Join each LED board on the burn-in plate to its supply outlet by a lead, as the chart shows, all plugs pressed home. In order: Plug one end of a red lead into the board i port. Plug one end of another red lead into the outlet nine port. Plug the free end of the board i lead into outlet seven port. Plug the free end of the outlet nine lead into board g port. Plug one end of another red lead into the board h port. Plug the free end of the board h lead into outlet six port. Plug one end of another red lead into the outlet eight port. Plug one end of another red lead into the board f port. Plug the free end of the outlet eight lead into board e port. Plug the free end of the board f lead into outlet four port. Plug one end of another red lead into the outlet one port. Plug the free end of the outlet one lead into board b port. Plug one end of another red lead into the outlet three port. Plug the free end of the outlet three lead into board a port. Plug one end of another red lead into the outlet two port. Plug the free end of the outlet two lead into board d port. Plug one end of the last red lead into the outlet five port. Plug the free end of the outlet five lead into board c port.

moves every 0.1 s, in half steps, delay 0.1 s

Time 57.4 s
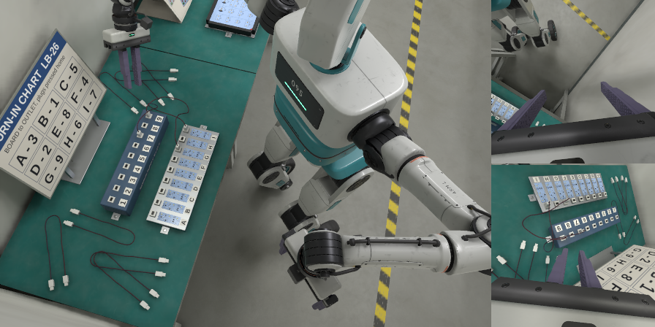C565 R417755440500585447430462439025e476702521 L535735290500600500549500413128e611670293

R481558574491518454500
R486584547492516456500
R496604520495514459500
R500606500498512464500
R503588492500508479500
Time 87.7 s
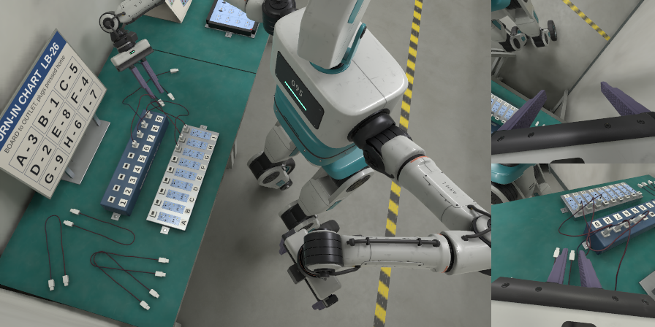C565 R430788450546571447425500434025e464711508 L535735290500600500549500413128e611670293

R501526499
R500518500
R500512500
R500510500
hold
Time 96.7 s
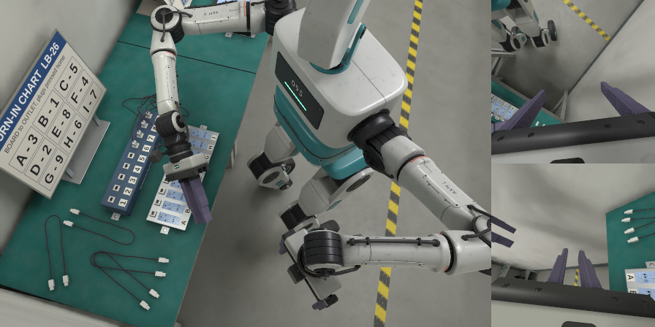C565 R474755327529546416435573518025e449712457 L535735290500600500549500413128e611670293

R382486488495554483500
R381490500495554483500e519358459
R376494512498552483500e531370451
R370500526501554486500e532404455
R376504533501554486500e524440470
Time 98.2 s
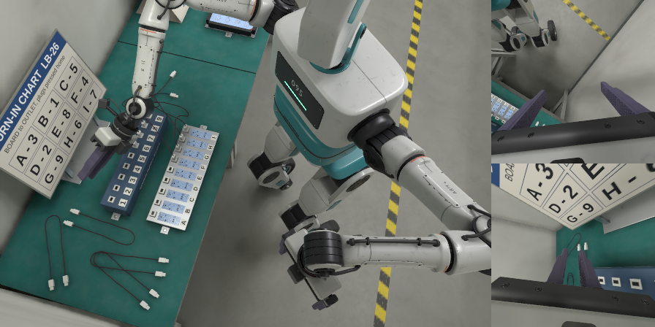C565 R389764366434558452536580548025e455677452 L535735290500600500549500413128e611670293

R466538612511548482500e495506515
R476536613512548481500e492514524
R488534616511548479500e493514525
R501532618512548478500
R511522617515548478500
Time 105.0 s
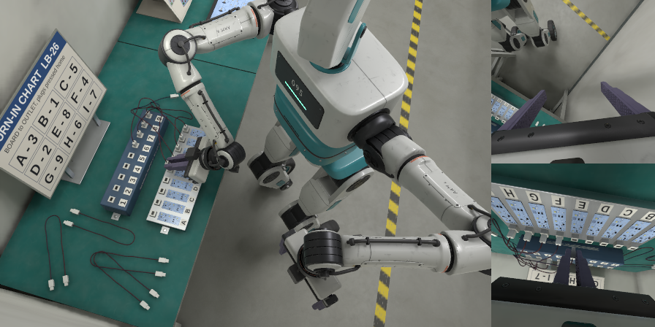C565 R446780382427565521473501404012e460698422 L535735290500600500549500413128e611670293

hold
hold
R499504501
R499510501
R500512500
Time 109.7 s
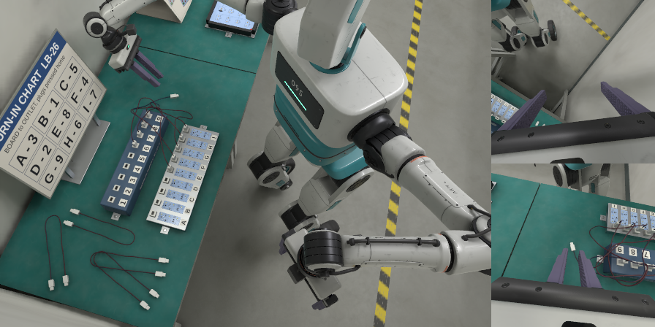C565 R432780458558580487478500402025e458707499 L535735290500600500549500413128e611670293

R504534499
hold
R499500499
hold
R500500500500500500503
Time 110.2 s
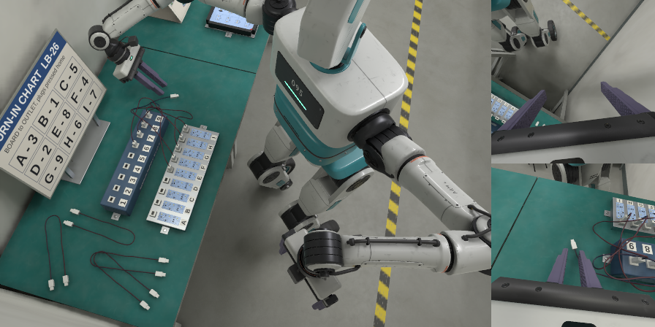C565 R433789457560579486478500402025e457711497 L535735290500600500549500413128e611670293

R510502496
R522504494
R529506493
R533508492
R527512492
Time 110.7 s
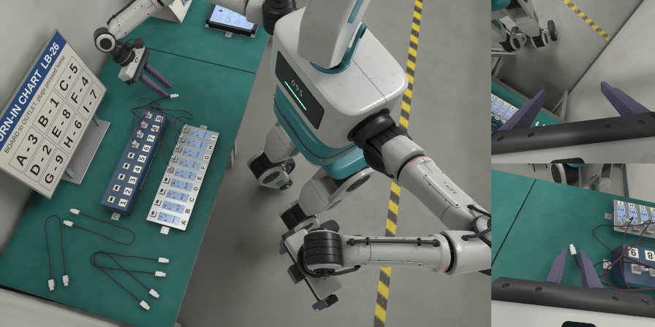C565 R438790456560579486478500402028e459711500 L535735290500600500549500413128e611670293

R517516495500500500500
R509516498
R503516500
R500514500
R500510500
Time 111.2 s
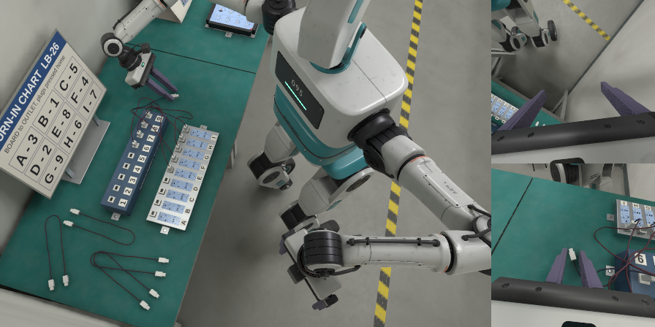C565 R442794455560579486478500402028e460712502 L535735290500600500549500413128e611670293

hold
R500502500
R500502500500500500472
hold
hold
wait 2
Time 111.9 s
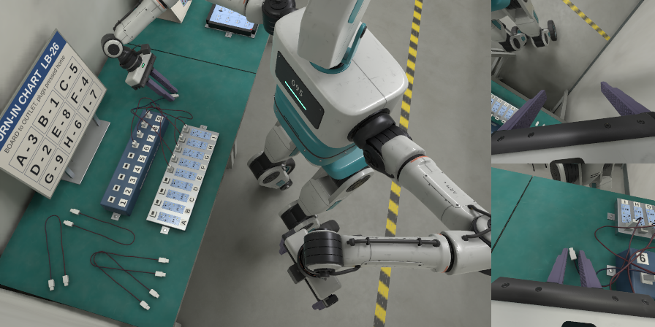C565 R442795455560579486478500402014e460712501 L535735290500600500549500413128e611670293

hold
hold
hold
R500474500501500501500
R500442497503500506500
R494414487506500522500
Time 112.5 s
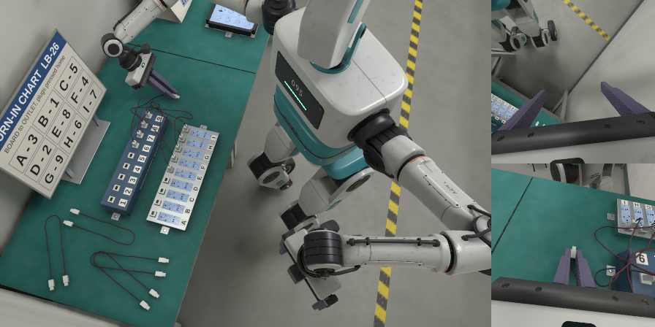C565 R442793455560579487478500402012e460712502 L535735290500600500549500413128e611670293

R490404471512500537500e524452535 Le500500500
R477416442514500549500e509456513
R468438416516500553500e487466479
R459462397516500556500e467464446
R456478389517500558500e459466424
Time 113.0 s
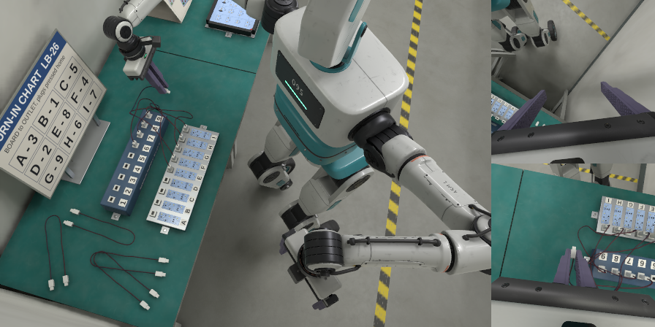C565 R438772446531595495477502403012e463701506 L536734290500600500549500413128e611670293

R456482386515502559500
R456482386514502560500
R455484387514500560500
R456484389514500560500
R456486389514500560500e491482349
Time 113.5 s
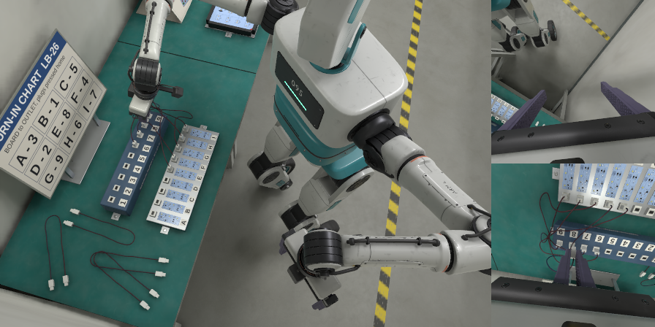C565 R425765412470595512475505403012e452692478 L535735290500600500549500413128e610670293

R455492390514500560500e505494342
R458516400513500556500e516522351
R465542416510500547500e524546371
R480556451506498527500e518548419
R494556484502498509500
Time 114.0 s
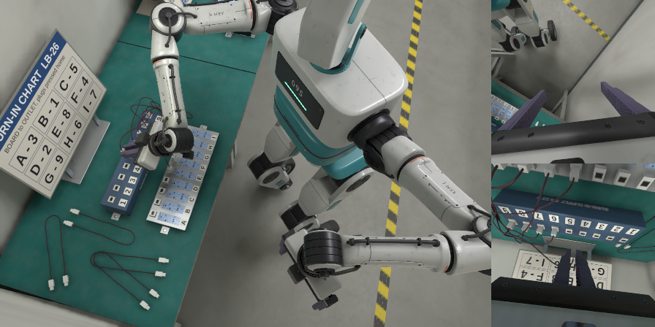C565 R414767383427565523472503404012e454695437 L535735290500600500549500413128e610670293

R497536503
R498514504500500500500
hold
hold
hold
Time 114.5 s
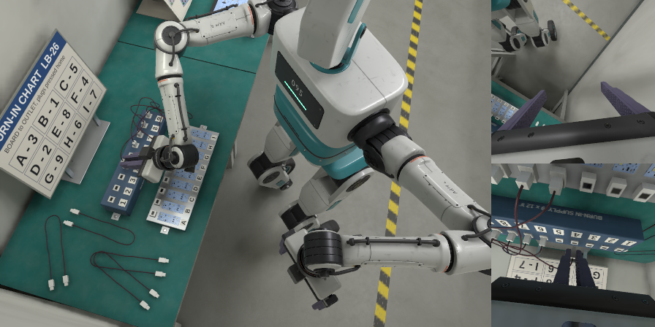C565 R413775381424561523473502404012e455700433 L535735290500600500549500413128e611670293

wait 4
R500506500
R500510500
R500512500
R500512500
R500514500
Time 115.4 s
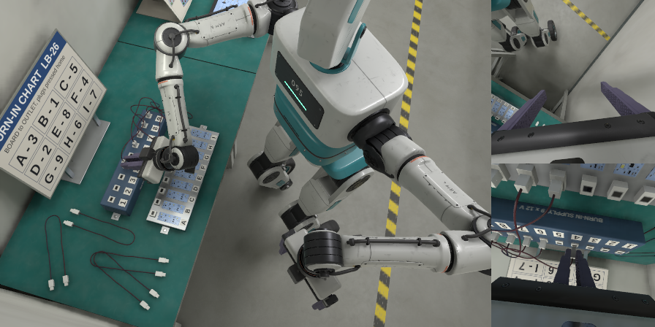C565 R413776381425561523473502404012e455702432 L535735290500600500549500413128e611670293

R500516500
R499520501
R500522503
R500524503
R500526503
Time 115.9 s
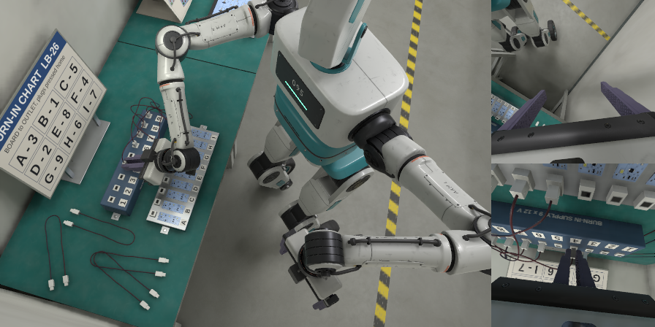C565 R413778381423560523473502404012e456703432 L536735290500600500549500413128e611670293

hold
hold
R499508501
R500500500500500494513
hold
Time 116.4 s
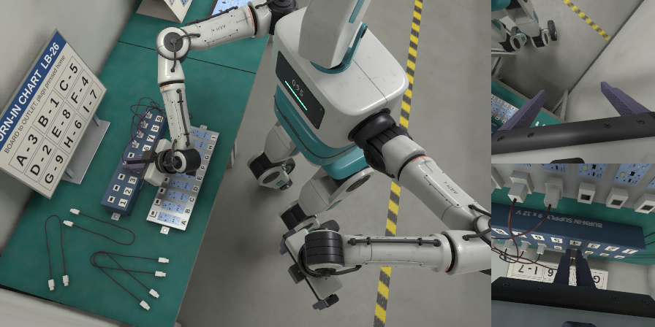C565 R413779381423560523473502404012e456704431 L536735290500600500549500413128e611670293

R501498501
hold
hold
hold
R501498499
R516488494
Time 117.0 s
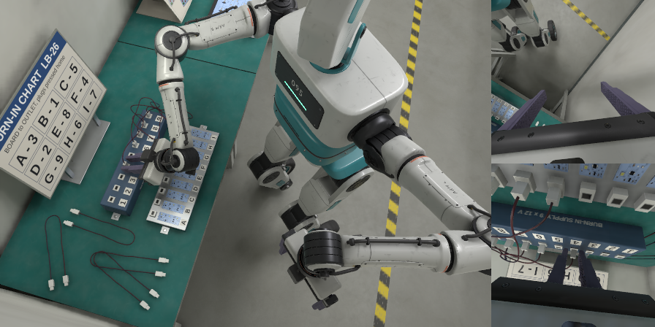C565 R413779381425562523473502404025e455703432 L535735290500600500549500413128e611670293

R536474489e506478489
R556454482
R568438479
R559424482
R540418488e515442489
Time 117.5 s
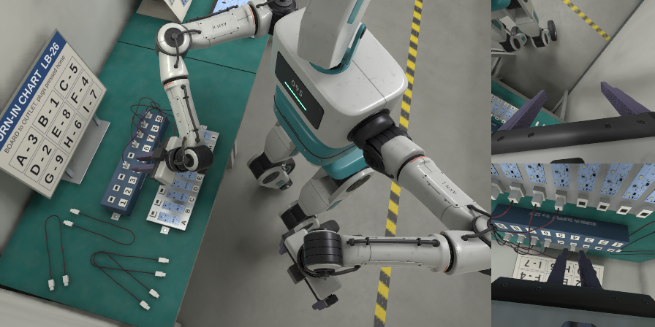C565 R423771378425562523473502404025e457698429 L535735290500600500549500413128e611670293

R522430494e516436494
R507448499e511454501
R500474500
R500492500500500500500
R500500500
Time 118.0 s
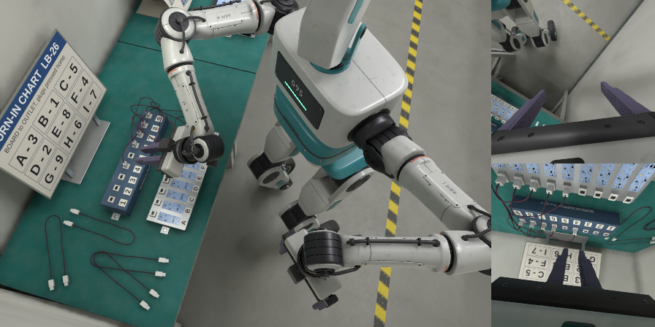C565 R430753376425562523473502404025e460686428 L535735290500600500549500413128e611670293

hold
B500500499
B500500492
B501500479
L499500501 B501500465
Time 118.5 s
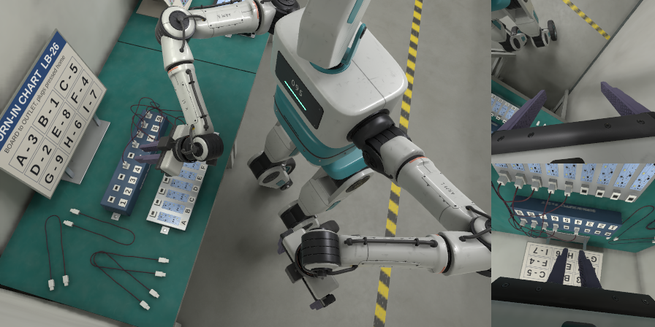C565 R430753378425561524471502404025e460686429 L533735290500600500548500412128e609670293

R497502503 B501500452
L499500501 B502500442
R500500503 L499500501 B502500435
L497500500 B502500430
B502500429
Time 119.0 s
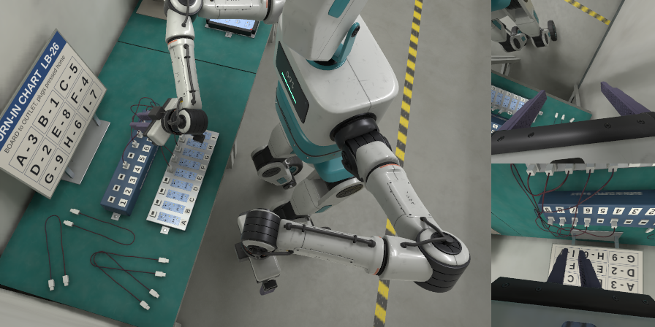C565 R424753408432562539452502412025e464686449 L506735300500600500528500404128e584670287

B502500431
B502500436
B502500445
B501500456
B501500468
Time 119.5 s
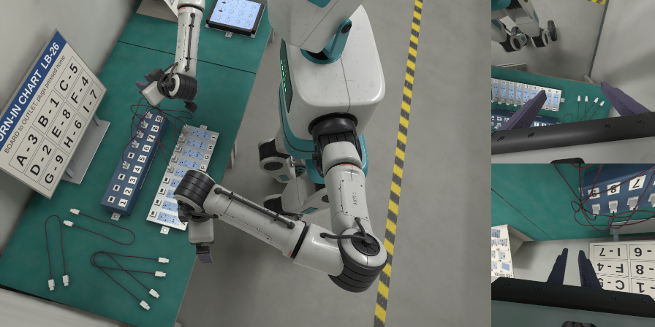C565 R425753443443562554432502427025e474686474 L479735318500600500504500400128e550670286

L501500499 B501500482
R500500497 L501500499 B501500496
R499500496 L503500497 B501500508
B501500518
B502500527
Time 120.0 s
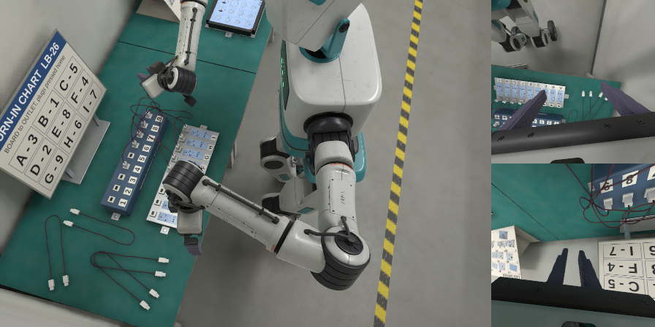C565 R425753446445562556430502429025e477686478 L476735320500600500501500400128e542670287

R501500499 B504500535
R500500497 B505500543
L501502499 B505500550
B506500557
L501500499 B506500564
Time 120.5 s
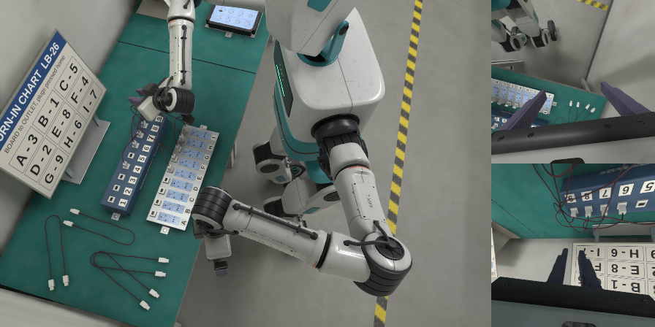C565 R420753426438562548440502420025e467686464 L488735309500600500515500401128e560670285

B507501569
B507501573
R500500497 L501500499 B508500576
R501500499500498500500 B508500578
R500500500 B508501579
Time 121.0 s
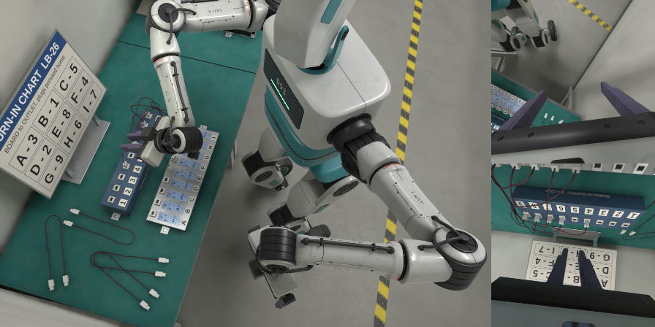C565 R420753382426562527467502406025e454686435 L520735290500600500544500410128e592671288

B508501579
B508500577
B508500575
B507501572
B507501567
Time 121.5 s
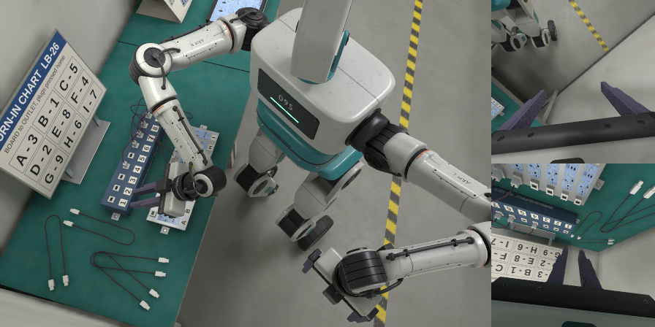C565 R430753343421562506494503400025e448686400 L551735281500600500566500425128e624671300

B506500561
R499500501 B505500555
B505500548
L500500500 B504500540
B503500532
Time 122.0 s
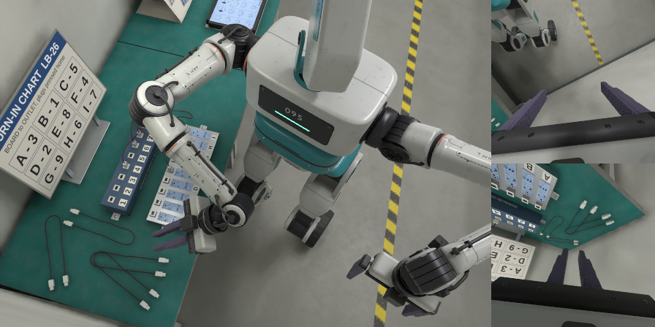C565 R447753314422562488517503401025e451686374 L579735281500600500582500442128e646671317

R499500501 L497500500 B503500523
B502500514
R497500503500502500500 L497500500
hold
hold
